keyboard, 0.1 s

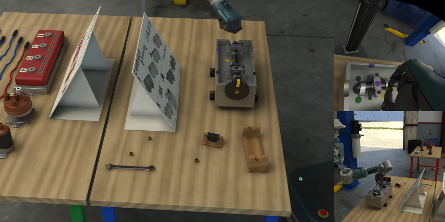R 251 1104 1811, 0 100 0, 78 0 -62, 2, tips 17 33 106, 19 57 108, 6 44 64, -10 43 57, -22 41 52. Base. Camera 1308, 0 64 77, 100 0 0

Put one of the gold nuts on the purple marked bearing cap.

> a1 f2 q5 x2
